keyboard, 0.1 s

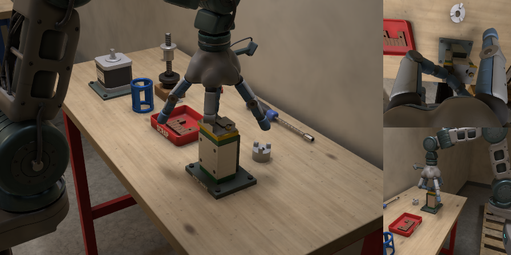R 39 455 821, 0 100 0, -14 0 -99, 2, tips 0 -10 127, 105 0 153, 0 11 127, -102 0 153. Camera 1396, 0 50 87, 100 1 0

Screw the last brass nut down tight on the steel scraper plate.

> q7 z2 thumb 0 -3 1 middle 0 3 1
